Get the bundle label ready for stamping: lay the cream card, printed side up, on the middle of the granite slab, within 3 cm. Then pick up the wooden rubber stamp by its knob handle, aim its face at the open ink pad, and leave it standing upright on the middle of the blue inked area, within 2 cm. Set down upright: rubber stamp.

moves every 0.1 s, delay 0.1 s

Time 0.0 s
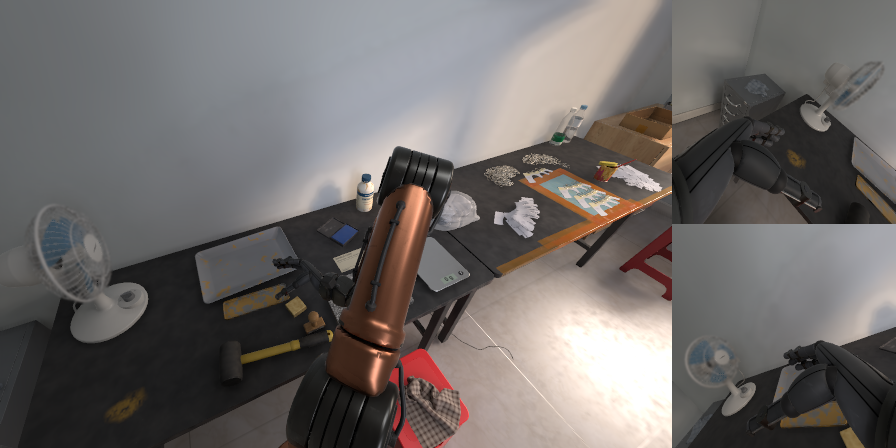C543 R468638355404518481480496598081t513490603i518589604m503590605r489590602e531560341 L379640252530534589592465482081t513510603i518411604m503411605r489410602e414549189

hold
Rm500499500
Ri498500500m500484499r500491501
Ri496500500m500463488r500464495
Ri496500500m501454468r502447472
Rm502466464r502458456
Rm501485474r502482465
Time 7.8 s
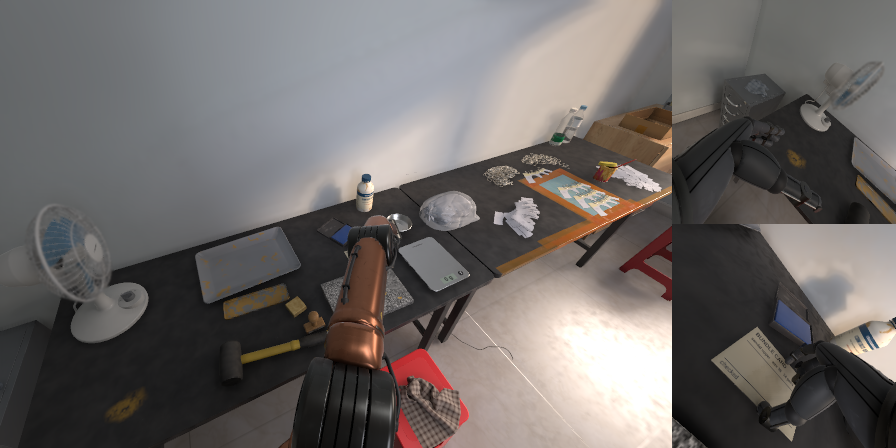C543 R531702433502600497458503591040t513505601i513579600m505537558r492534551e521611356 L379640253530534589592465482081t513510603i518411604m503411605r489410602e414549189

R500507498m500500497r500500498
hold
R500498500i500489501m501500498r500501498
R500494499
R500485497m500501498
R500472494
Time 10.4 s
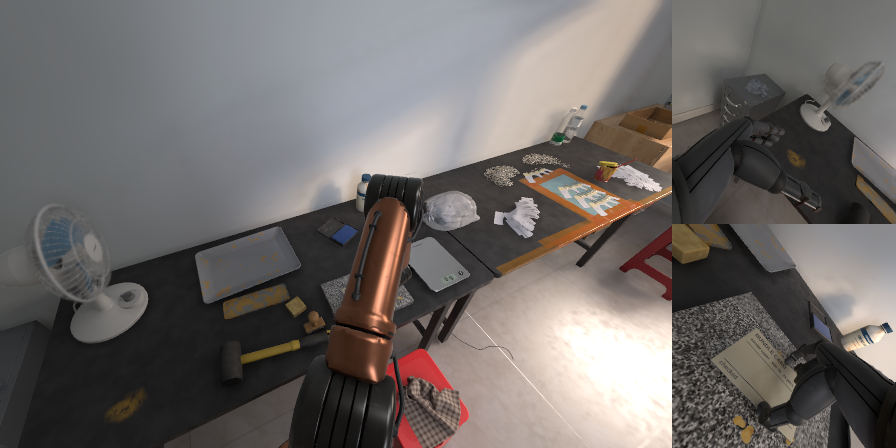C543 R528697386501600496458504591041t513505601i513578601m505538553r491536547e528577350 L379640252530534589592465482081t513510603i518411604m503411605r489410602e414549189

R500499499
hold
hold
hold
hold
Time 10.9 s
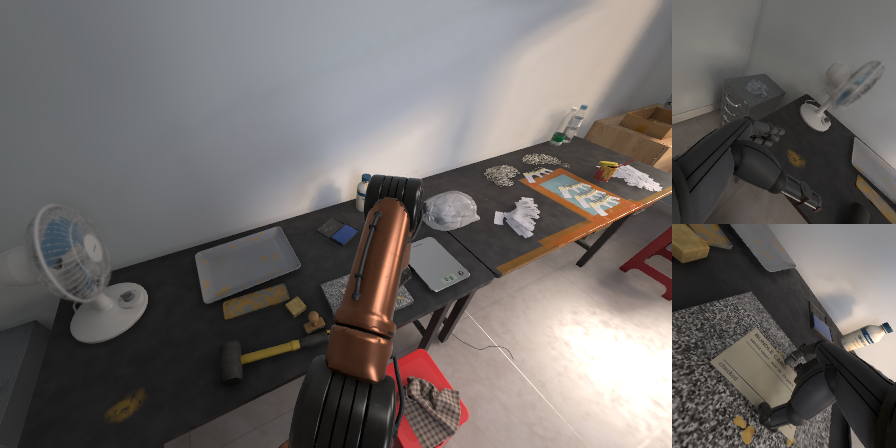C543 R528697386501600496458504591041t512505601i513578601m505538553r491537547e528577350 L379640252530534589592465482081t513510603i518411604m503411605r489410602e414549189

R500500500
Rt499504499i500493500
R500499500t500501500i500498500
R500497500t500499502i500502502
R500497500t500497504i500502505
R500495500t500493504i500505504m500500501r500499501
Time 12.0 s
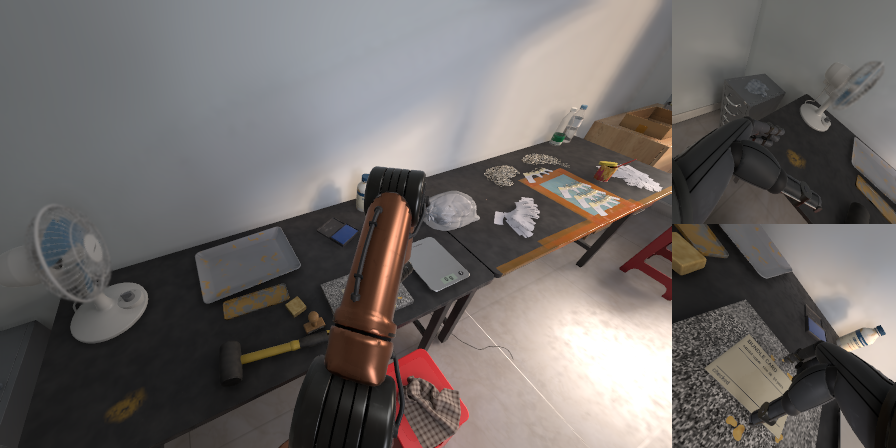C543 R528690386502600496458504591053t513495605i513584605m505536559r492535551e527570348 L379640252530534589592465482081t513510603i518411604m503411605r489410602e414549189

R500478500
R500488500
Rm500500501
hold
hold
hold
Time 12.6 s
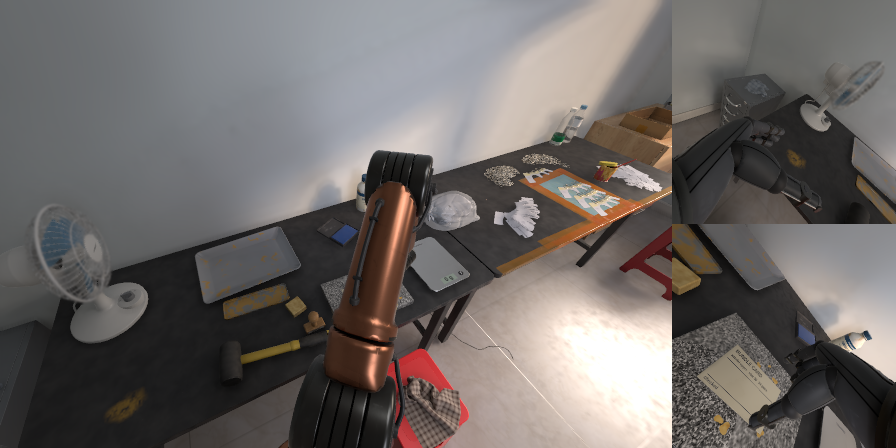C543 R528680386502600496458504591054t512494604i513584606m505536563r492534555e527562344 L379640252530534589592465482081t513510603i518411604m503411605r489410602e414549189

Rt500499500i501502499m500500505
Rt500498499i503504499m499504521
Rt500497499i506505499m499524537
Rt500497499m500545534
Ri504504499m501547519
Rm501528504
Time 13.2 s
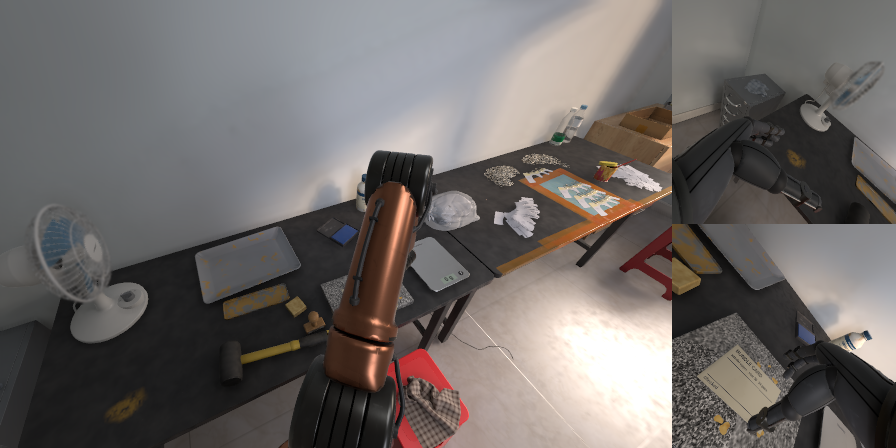C543 R528680386502600496458504591075t512491603i519588605m504568604r492534555e527562344 L379640252530534589592465482081t513510603i518411604m503411605r489410602e414549189

Rm501514500
hold
hold
R492498495503502498500t500511501i500494501m500492500
R483496489506505497500t500516501i500488501m500488500
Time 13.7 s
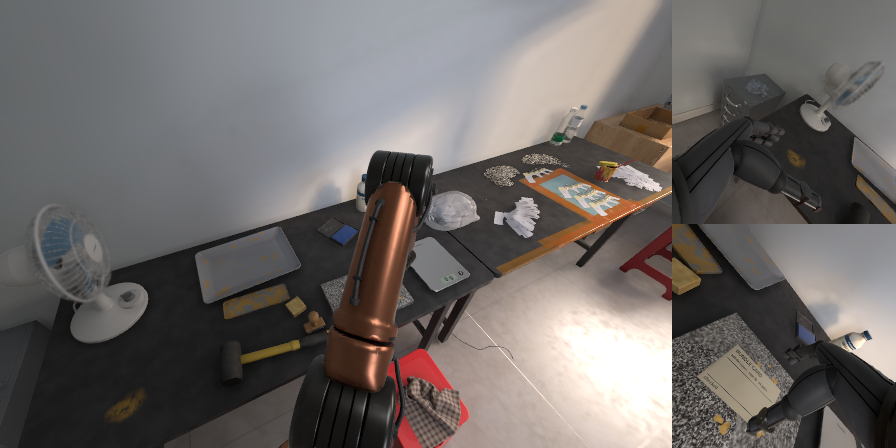C543 R527680386502600497458504591081t512491603i520589604m506589605r492534555e527562344 L379640252530534589592465482081t513510603i518411604m503411605r489410602e414549189

R475494483509507495500i500487501m500488500
R472493479511509494500t500505500i500490500m500494500
R470493477512510493500t500502500i500496500m500495500
R469494476512511492500t500503500i500501500m500499500
R470495476512511492500t500508500i499500500m500497500r500500499
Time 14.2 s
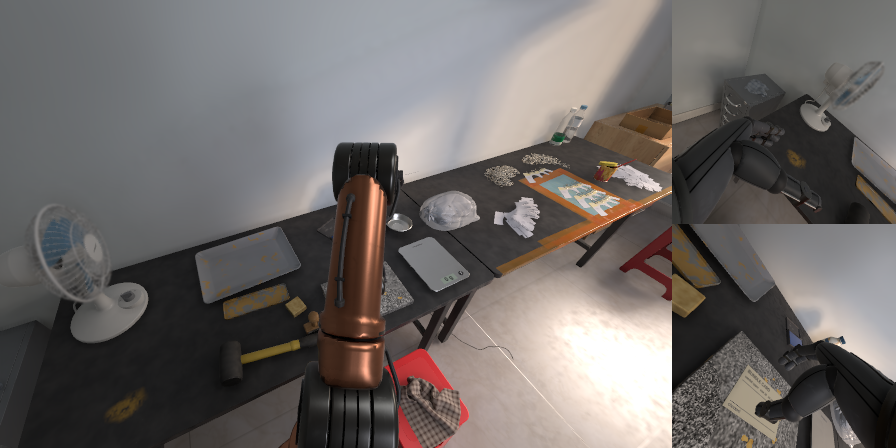C543 R513677377512598515472489595056t512505604i520574606m505575605r492534555e513558345 L379640253530534589592465482081t513510603i518411604m503411605r489410602e414549189

R470496477512511492500t501500500i500498500r500499500
R469497477512511492500t500498500i500498500
R469498477512510492500r500500501
R469498477512510492500
R469499478512511493500t500499500e456532502
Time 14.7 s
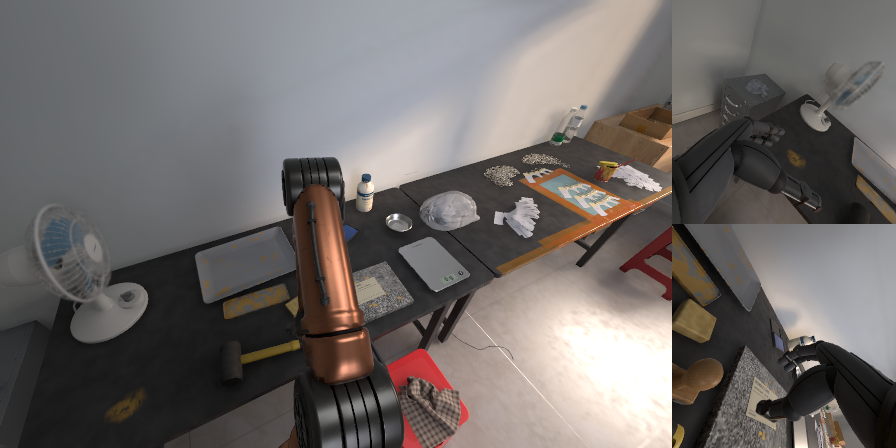C543 R496675365530590532488470595054t513507604i520573606m505573605r492533556e492567349 L379640252530534589592465483081t513510603i518411604m503411605r489410602e414549189

R469500479512511493500
R471501479512510493500
R476501483510508494500e460525489
R483501488507506496500e467514487
R492501494e481506491
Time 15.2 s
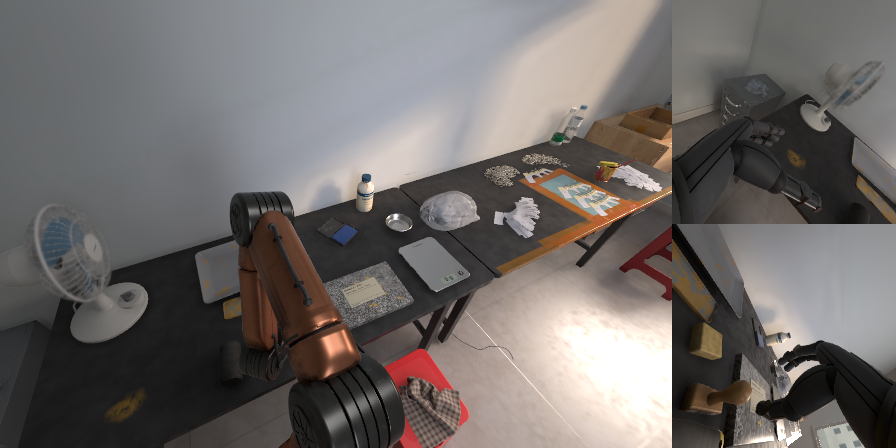C543 R481675355546578543499452588054t513506604i520573606m505573605r492534556e469582347 L379640252530534589592465483081t513510603i518411604m503411605r489410602e415549189

R498500498501501499500
hold
hold
R503513501e491509497
R506525503e487522496
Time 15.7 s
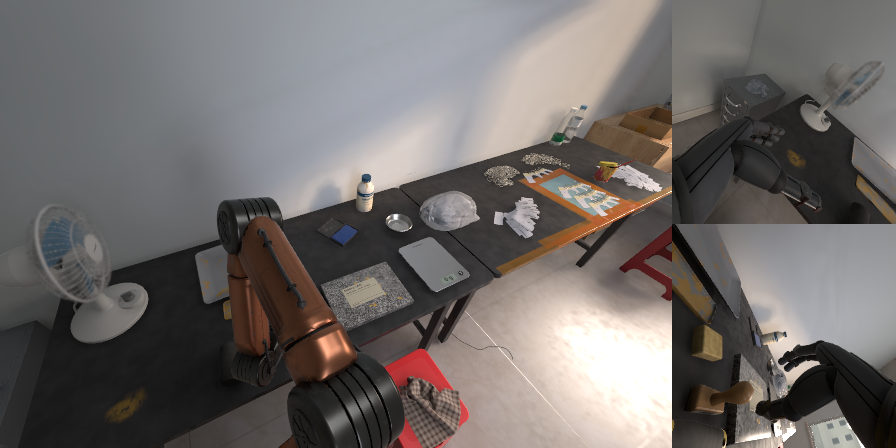C543 R480675354548576543500450587054t513506604i520573606m505573605r492534556e463584344 L379640252530534589592465482081t513510603i518411604m503411605r489410602e414549189

R507527506
R508523507
R506513504
R502504501
R500500500
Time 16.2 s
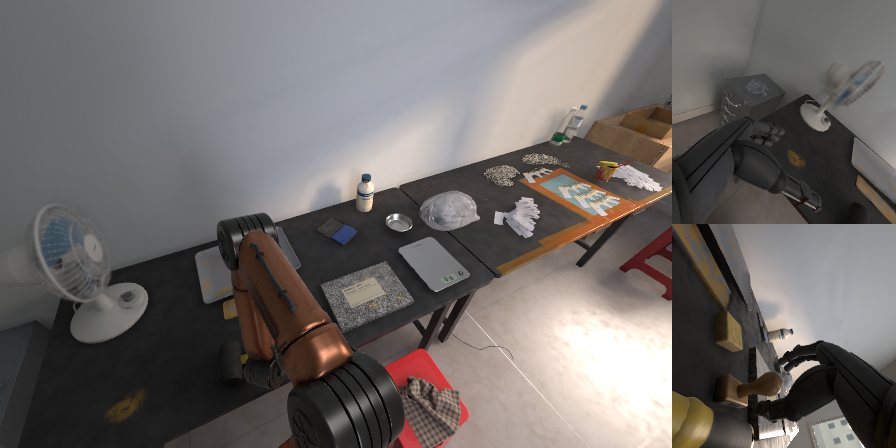C543 R483686357548576544500451587054t513506604i520573606m505573605r492534556e460594344 L379640252530534589592465482081t513510603i518411604m503411605r489410602e414549189

hold
R501501500t500506500i500495500m500494500
R504505503t500512500i500489500m500488500
R506509506t500512500i500489500m500488500
R505506504t500511500i500488500m500488500
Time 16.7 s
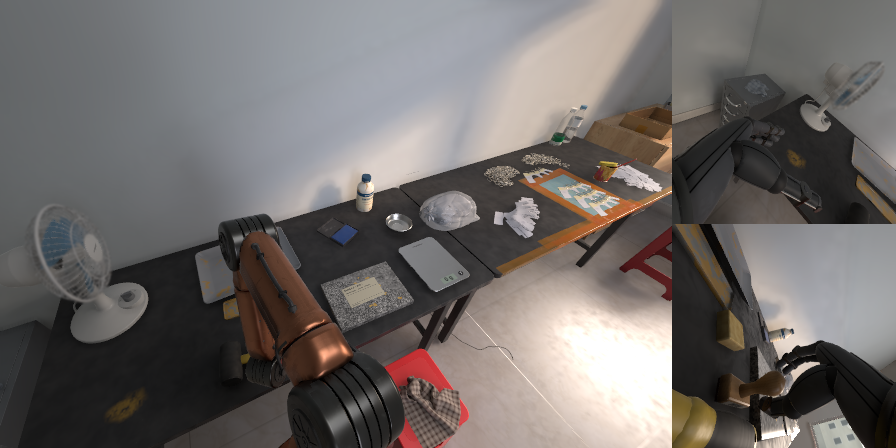C543 R484688358548576543500451587039t513514605i520565606m505565605r492534556e461595344 L379640253530534589592465482081t513510603i518411604m503411605r489410602e414549189

R501502502t500510500i500488500m500489500
Rt500506500i500493500m500499500
R500500500t500502499i500498499m500498499
Rt501508497i499496498m500495497r500500498
Rt502513496i499493498m499492497
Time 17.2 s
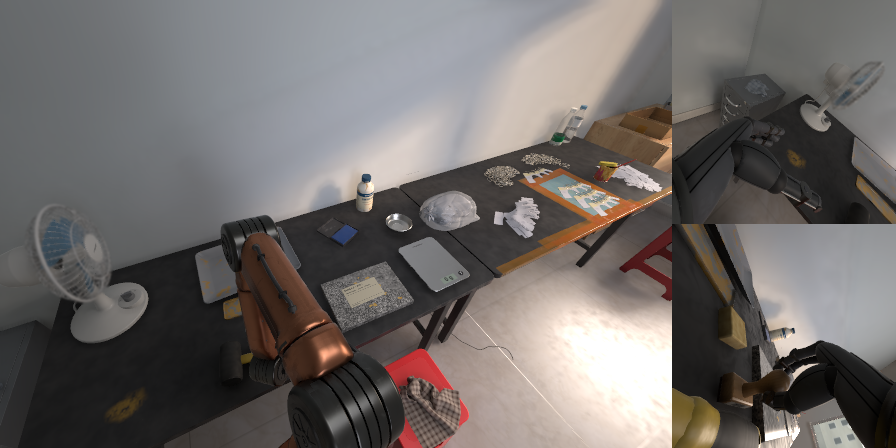C543 R485689358548576543500451587026t512519605i520557606m506559606r492534556e461597345 L379640252530534589592465482081t513510603i518411604m503411605r489410602e414549189

R500498500t502515496i499493498r500500497
R500488500i499493498m500492498
R501477501m500493498r500500498
R503470509500499500500r500500498
R506469521500497500500r500500498
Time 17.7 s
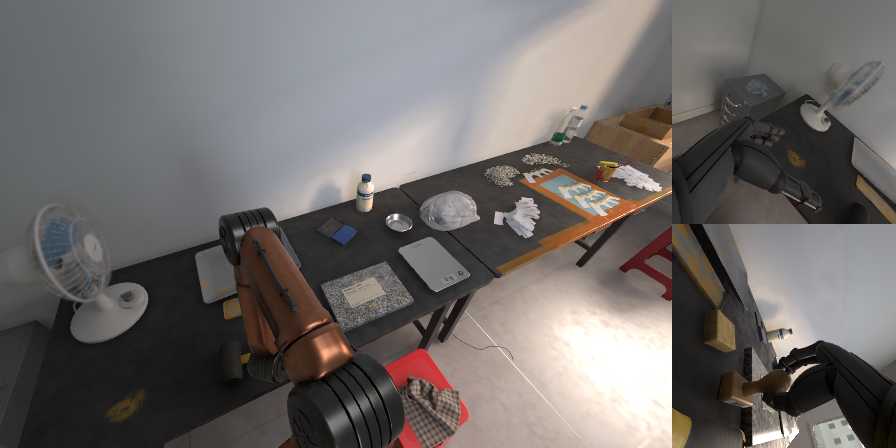C543 R485683359548576543500451587024t513520604i520556605m505557605r492534552e462592345 L379640252530534589592465482081t513510603i518411604m503411605r489410602e414549189

R510479535500496500500e523469505
R512492544500495500500r500500498e525481508
R513498549500494500500e523490507
R513500549500493500500e521492507
R514499549500493501500r500501498
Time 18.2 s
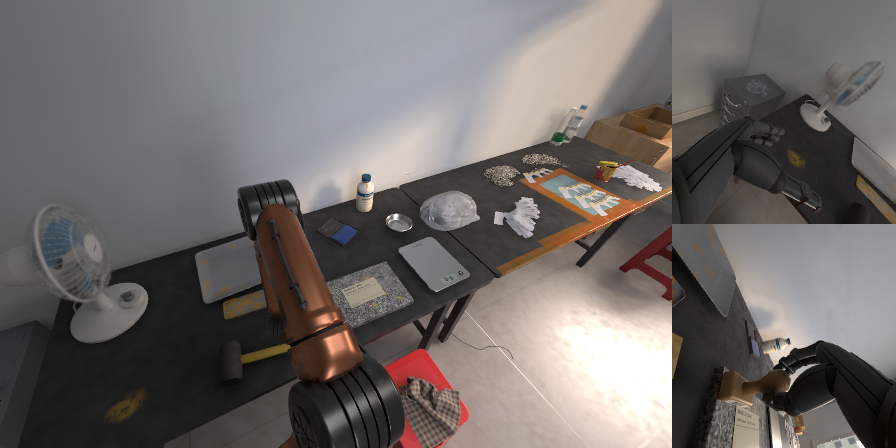C543 R491675380544576548492451587024t513520604i520556605m505557605r492534549e472578347 L379640252530534589592465482081t513510603i518411604m503411605r489410602e414549189

R514499549500494501500
R513500550501494500500
R512500549501493500500
R513499548500493501500t501515497r500501499
R514499548500494501500
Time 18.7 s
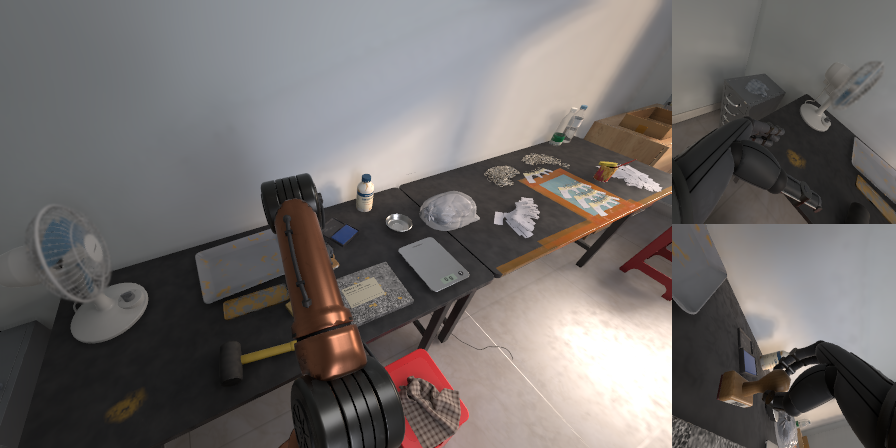C543 R498676407538576553481451585024t513520604i520556605m505557605r492535548e482577350 L379640252530534589592465482081t513510603i518411604m503411605r489410602e414549189

R514499549500494501500
R513500549500494500500
R513499549500494500500
R513499549500493501500
R514499549501493501500
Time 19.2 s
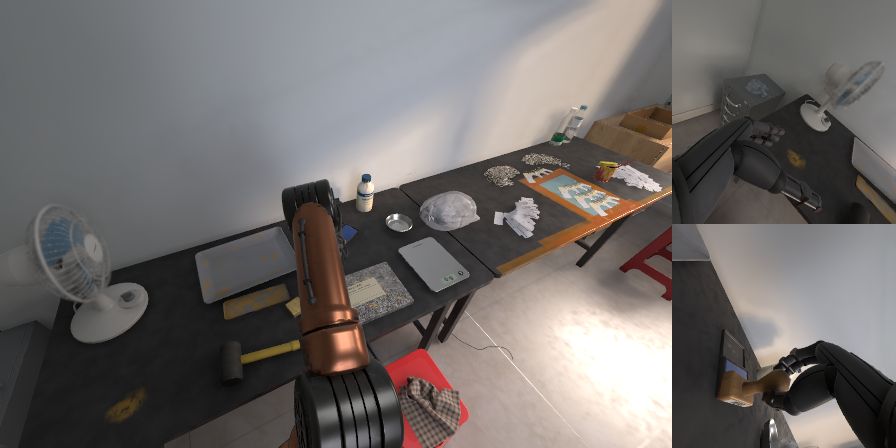C543 R505676434532576556472451583024t513520605i520556605m505557605r492536547e490583354 L379640252530534589592465482081t513510603i518411604m503411605r489410602e414549189

R513500549501494501500
R512504546500494501500
R510508540500495501500
R507514526501497500500
R503517512501498500500
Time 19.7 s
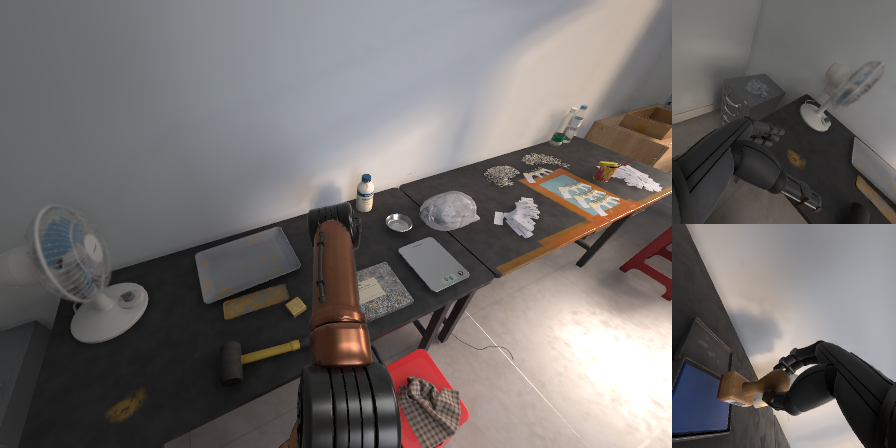C543 R512678458525577559463451579024t513520605i520556605m505557605r492536547e501599357 L379640252530534589592465482081t513510603i518411604m503411605r489410602e414549189

R500512504
hold
hold
R500500499t500515496
hold
R500501498
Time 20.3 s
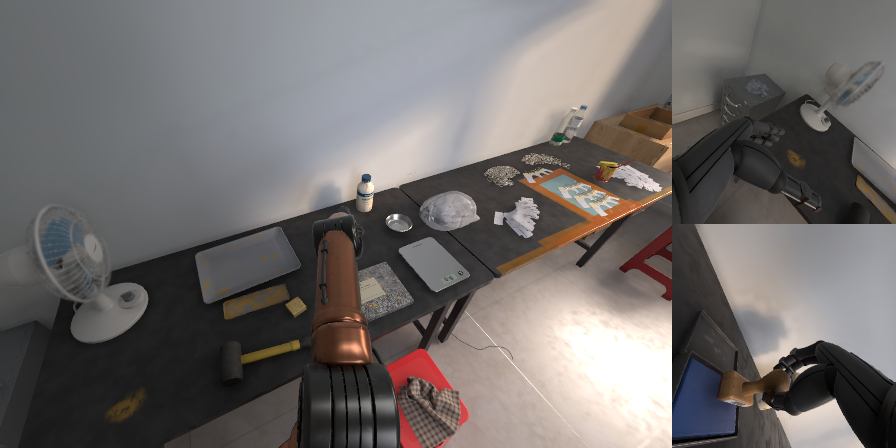C543 R512682460525576560462451578024t513520605i520556605m505557605r492536547e503607357 L379640252530534589592465482081t513510603i518411604m503411605r489410602e414549189

R499503496
R499503496
R499504496
R499504496
R500504497
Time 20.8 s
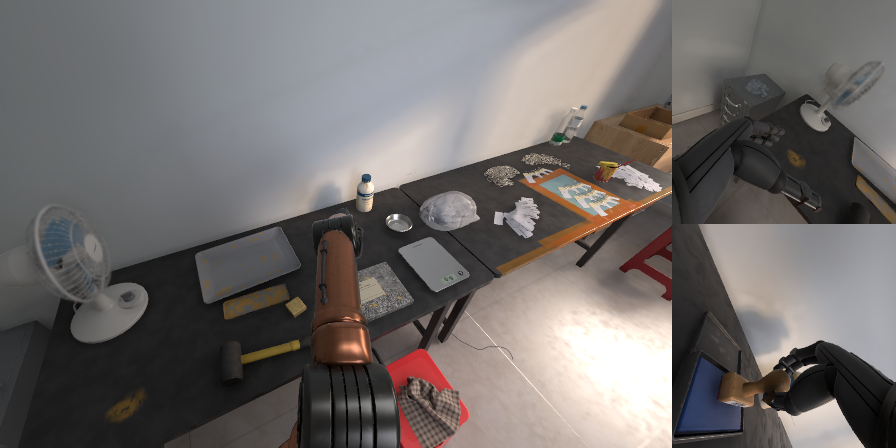C543 R512684458525576560462451578024t512520605i520556605m505557605r492536547e502607357 L379640252530534589592465482081t513510603i518411604m503411605r489410602e414549189

R500504498
R500505499
R500506500
R501499500
hold
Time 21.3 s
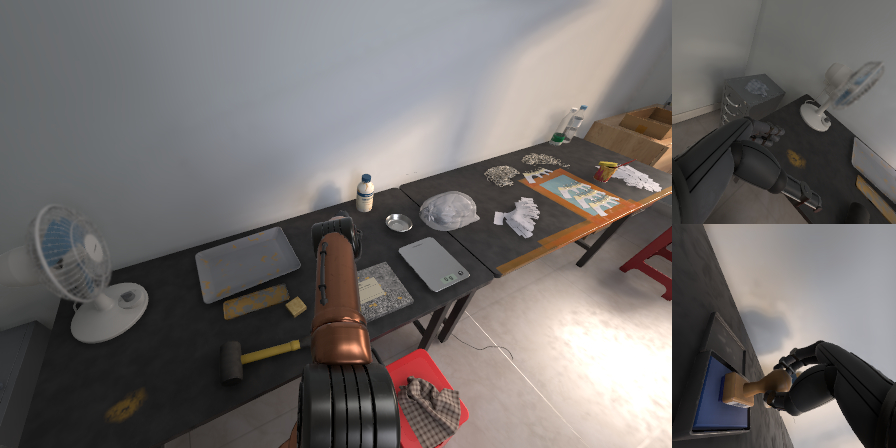C543 R511686458524576560462450578024t511521604i520557605m505558606r492536547e502609357 L379640253530534589592465482081t513510603i518411604m503411605r489410602e414549189

hold
R500499500
hold
hold
Rt501507499i499495499m500495499
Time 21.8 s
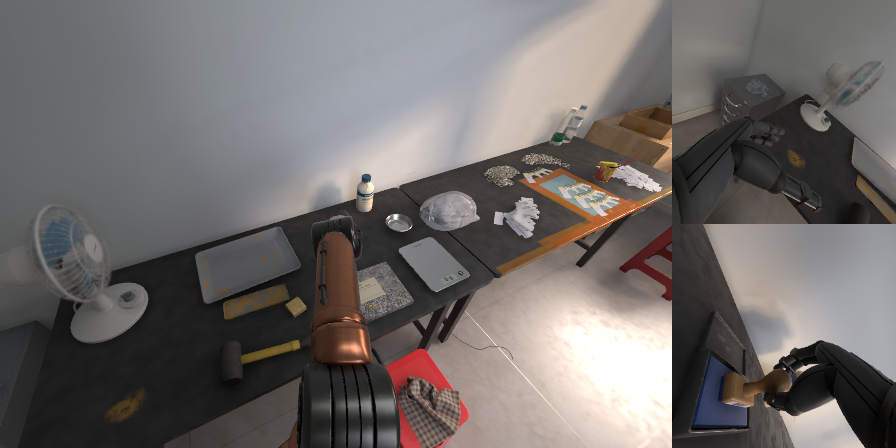C543 R512686457525576560462451578024t512521604i520557605m505558606r492536547e502608357 L379640252530534589592465482081t513510603i518411604m503411605r489410602e414549189

Rt500501500i500499500m500499500
Rt500498500i500502500m500502500
Rt500497500i500504500m500504500
Rt500492500i500510500m500509500r500499502
Rt501491500i500510500m500509500r500499504
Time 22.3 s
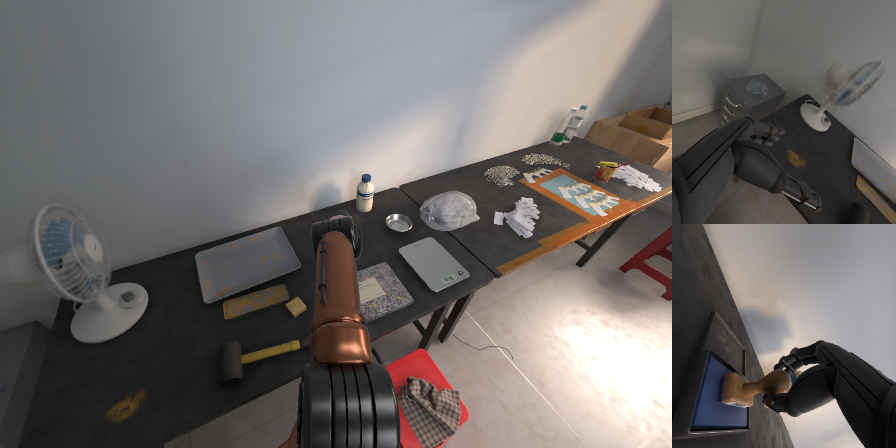C543 R512685458525576560462451578029t511518605i520559605m505560606r492536547e502608357 L379640252530534589592465482081t513510603i518411604m503411605r489410602e414549189

Rt501494500r500499504
Rm500502499r500499505
Rr500499505
hold
R499496497t500490500i500510500m500510500
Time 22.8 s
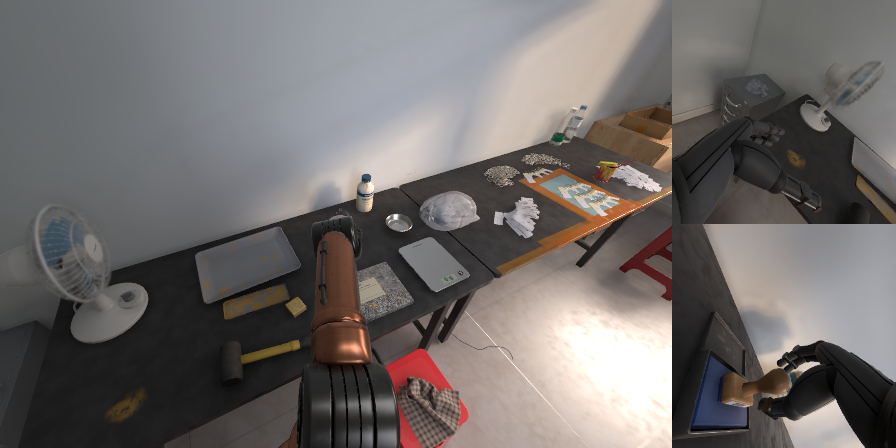C543 R512685458525576560462451578046t512510605i520569605m505568605r492534553e502608357 L379640252530534589592465482081t513510603i518411604m503411605r489410602e414549189

R497487491t500487500i500513500m500513500
R494477484
R492469480
R491465479
R491462478
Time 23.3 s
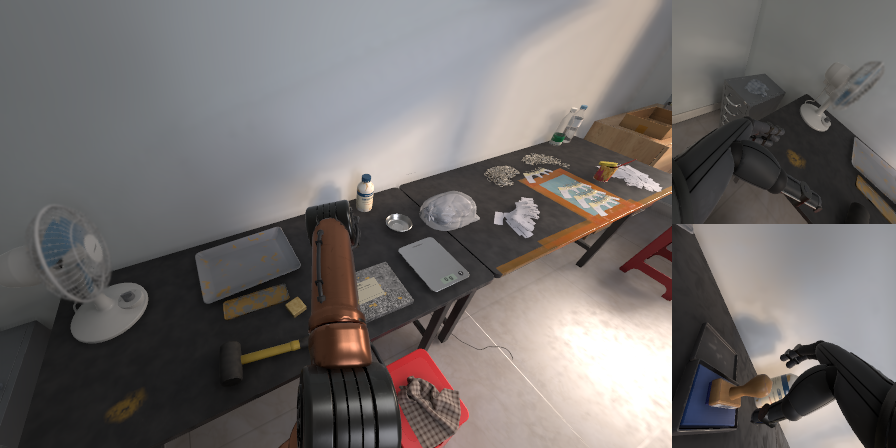C543 R509677452524576560462450578071t512497605i520581606m505581605r492534555e499595357 L379640252530534589592465482081t513510603i518411604m503411605r489410602e414549189

R492465480
R494472485
R496482491
R499492496
R500498499
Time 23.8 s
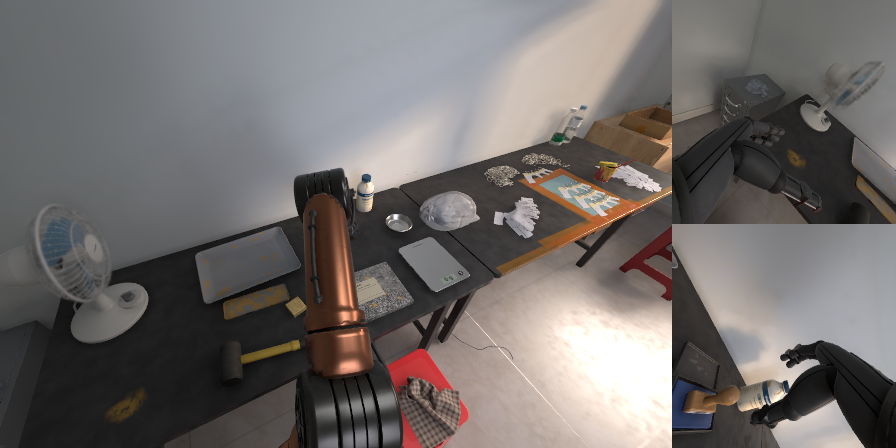C543 R506661443525576560463450578072t512497605i520582605m505581605r492534555e496575353 L379640253530534589592465482081t513510603i518411604m503411605r489410602e414549189

hold
hold
hold
hold
hold
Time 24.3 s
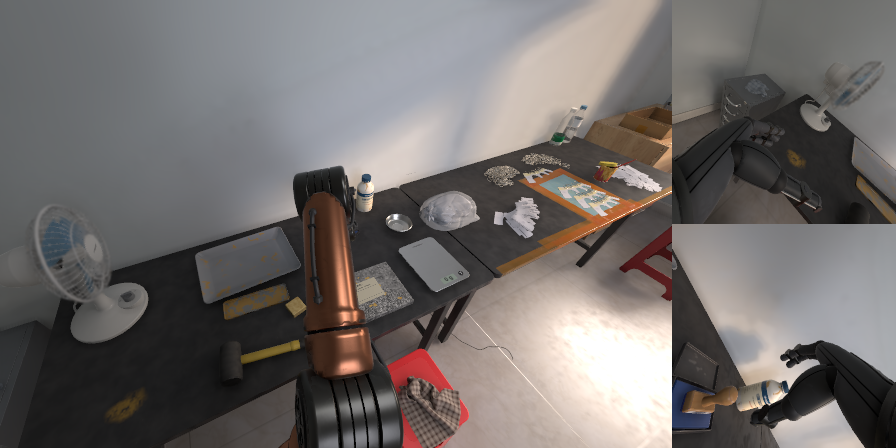C543 R506660442525576560463450578072t512497605i520582605m505581605r492534555e496574353 L379640252530534589592465482081t513510603i518411604m503411605r489410602e414549189

hold
hold
hold
hold
hold
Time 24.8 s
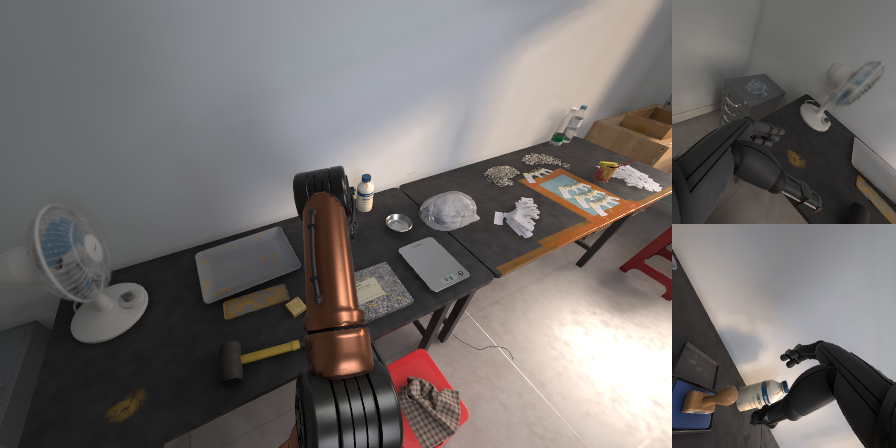C543 R506660442525576560463450578072t512497605i520582605m505581605r492534555e496574353 L379640252530534589592465482081t513510603i518411604m503411605r489410602e414549189

done
